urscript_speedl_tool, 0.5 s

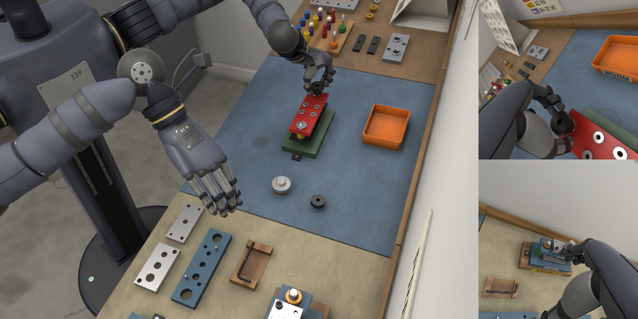R -107 602 487, 0 100 0, 68 0 -73, 96, tips 15 -12 123, 21 106 124, 4 106 125, -13 107 122, -28 104 102. L 132 798 960, -1 100 0, -79 -1 -61, 40, tips 15 -19 125, 24 -74 125, 6 -74 125, -10 -39 64, -22 -40 57. Camera 915, -7 74 66, 100 10 0

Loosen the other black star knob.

speedl(in_tool([0.000, 0.000, 0.000, 0.00, 0.00, 0.00]), a=5) # right
rq_move(0) # right
set_thumb([0.000, 0.000, 0.000]) # right
set_index([0.000, 0.000, 0.000]) # right
set_middle([0.000, 0.000, 0.000]) # right
set_ring([0.000, 0.000, 0.000]) # right
set_little([0.000, 0.000, 0.000]) # right
speedl(in_tool([0.000, 0.003, 0.002, 0.01, 0.00, 1.99]), a=5) # left
rq_move(148) # left
set_thumb([0.000, 0.000, 0.000]) # left
set_index([0.000, 0.000, 0.000]) # left
set_middle([0.000, 0.000, 0.000]) # left
set_ring([0.000, -0.002, 0.003]) # left
set_little([0.001, 0.002, 0.006]) # left
